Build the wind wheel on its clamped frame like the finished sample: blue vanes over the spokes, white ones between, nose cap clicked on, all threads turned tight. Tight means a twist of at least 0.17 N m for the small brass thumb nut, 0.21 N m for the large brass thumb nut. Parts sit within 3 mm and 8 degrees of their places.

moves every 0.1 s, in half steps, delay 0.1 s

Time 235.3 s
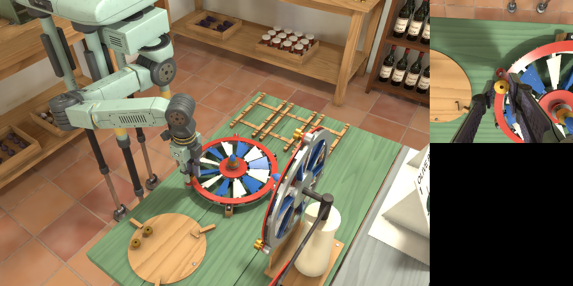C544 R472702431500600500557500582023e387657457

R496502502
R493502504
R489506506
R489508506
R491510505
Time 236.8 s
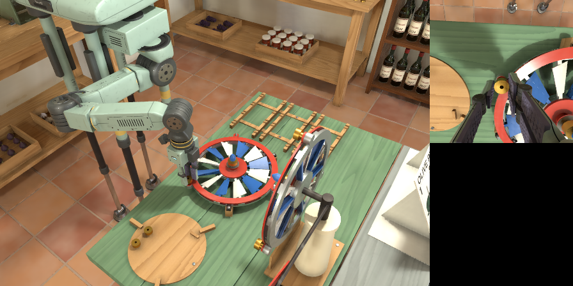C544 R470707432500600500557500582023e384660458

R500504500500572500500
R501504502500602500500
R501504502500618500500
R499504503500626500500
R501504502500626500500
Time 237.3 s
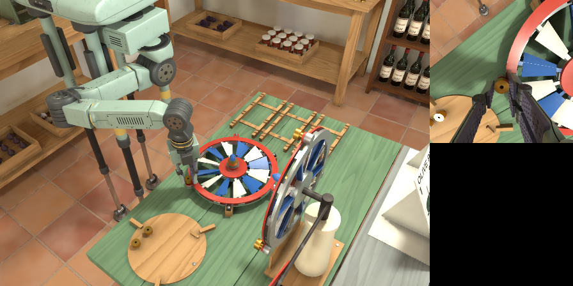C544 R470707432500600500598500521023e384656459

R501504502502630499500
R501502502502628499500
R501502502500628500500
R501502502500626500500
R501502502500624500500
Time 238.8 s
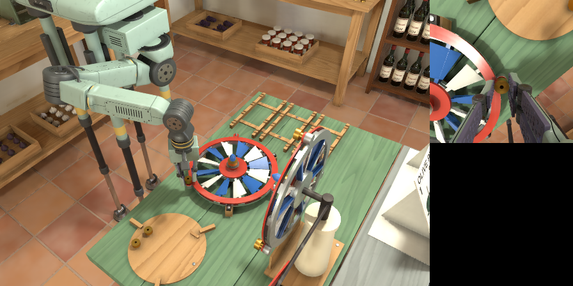C544 R470707432500600500400500501023e385638463

R500502500500626500500e500500500
R500502500500614500500e496508497
R498502501500598500500
R498502501500570500500e499496503
R500502500500544500510
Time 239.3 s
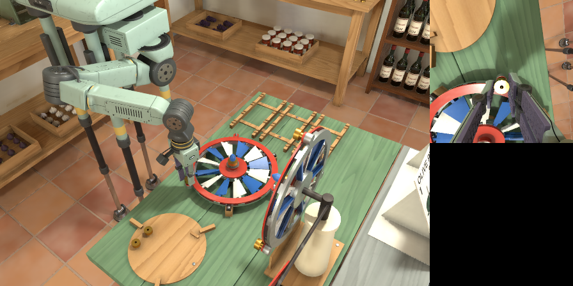C544 R470707432500600500449500586023e385638463

R500502500500520500508
R500500500500506500500
hold
R500500500500494500500
R500500500500466500500
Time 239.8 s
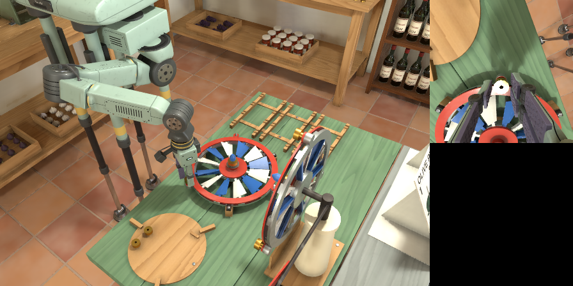C544 R470707432500600500456500590031e385637463

R500500500500432500500
R500500500500404500500
R500500500500388500500e494540489
R500500500500380500500
R500502500500378500500
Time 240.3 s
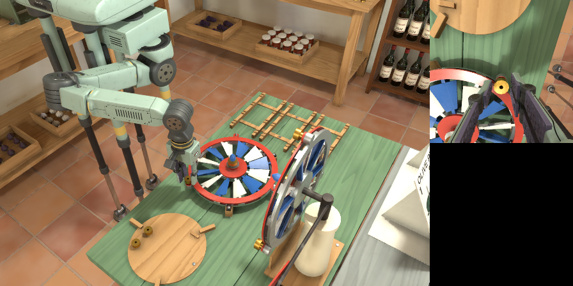C544 R470707432500600501404500529031e384645461

R500500500500378500500
R500500500500380500500
R500500500498378501500
R500500500500378500500
R501500502500382500500
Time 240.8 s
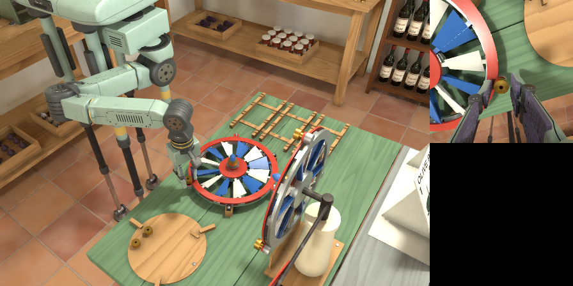C544 R470707432500600500429500430031e384652460

R500500500500378500500
R500500500500380500500
R500500500500378500500
R500502500500378500500
R500502500500378500500
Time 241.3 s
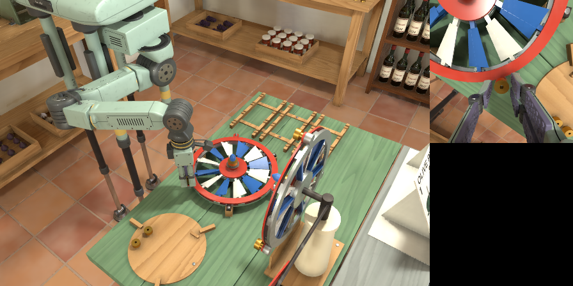C544 R470707432500600500528500404031e384659459

R500500500498380501500e498494501
R500500500498380501500
R498500501500380500500
R500500500501380502500
R500500500500380500500e499486503
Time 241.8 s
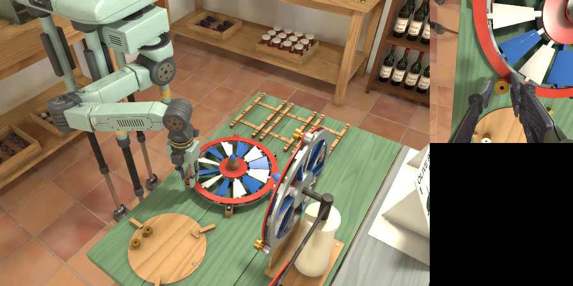C544 R470708433500600500595500469031e384660458

R500500500500380500500
R500500500500380500500
R502500499500384500500
R500500500500404500500
R500500500500430500482
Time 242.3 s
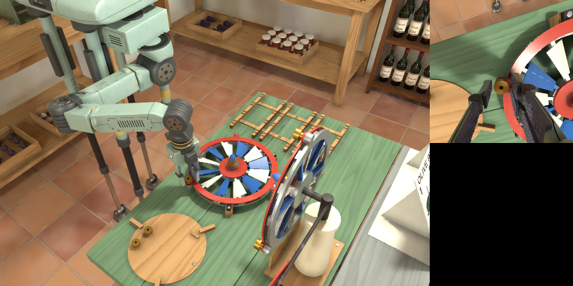C544 R470707432500600500570499572031e384661458

R500500500498462501500
hold
hold
hold
hold
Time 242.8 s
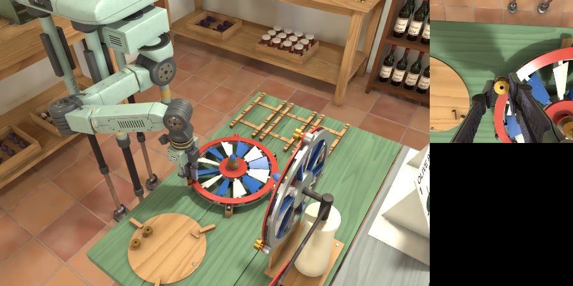C544 R470708432500600500557500582023e384662458

hold
hold
R501500502502534499500
R501500502502572499500
R501500502500602500500
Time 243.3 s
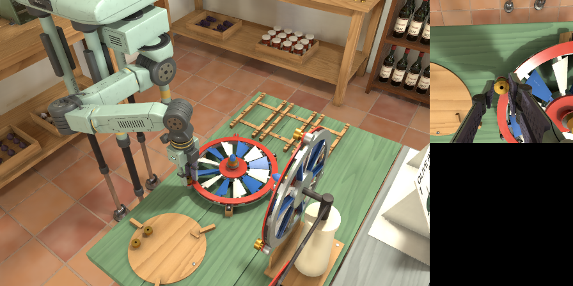C544 R470708432500600500574500567023e384661458

R500500500500618500500
R500500500500626500500
R500500500500628500500e497470506
R500500500500628500500
R500500500500626500500
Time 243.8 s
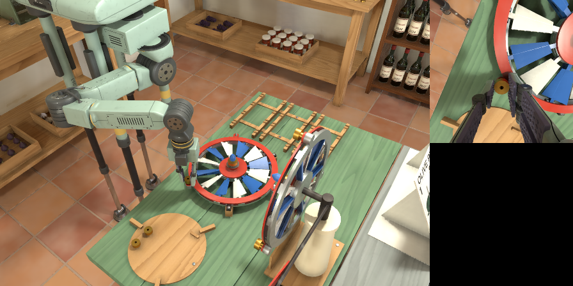C544 R470708432500600500594500466023e384654459

R500500500499626498500
R500500500499626498500
R500500500500628500500
R500500500500628500500
R500500500500624500500
